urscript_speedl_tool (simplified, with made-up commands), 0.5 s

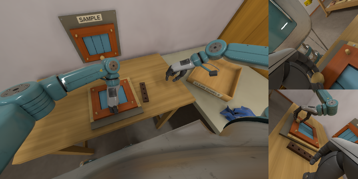R 208 416 359, -14 99 1, -99 -14 9, 13, tips 15 27 125, 15 67 126, 6 43 74. L -104 480 219, 0 100 0, -15 0 99, 23, tips 15 -28 124, 24 -66 125, 6 -65 125. Base. Camera 1402, 0 82 57, 100 0 0

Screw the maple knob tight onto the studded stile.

right: speedl(in_tool([0.000, 0.000, 0.000, 0.00, 0.00, 0.00]), a=5)
right: rq_move(220)
right: set_thumb([0.000, 0.000, 0.000])
right: set_index([0.000, 0.000, 0.000])
right: set_middle([0.000, 0.000, 0.000])
left: speedl(in_tool([0.001, 0.001, 0.000, 0.00, 0.01, 1.94]), a=5)
left: rq_move(235)
left: set_thumb([0.000, 0.000, 0.000])
left: set_index([0.000, 0.000, 0.000])
left: set_middle([0.000, 0.000, 0.000])
set_base([0.000, 0.000, 0.000])
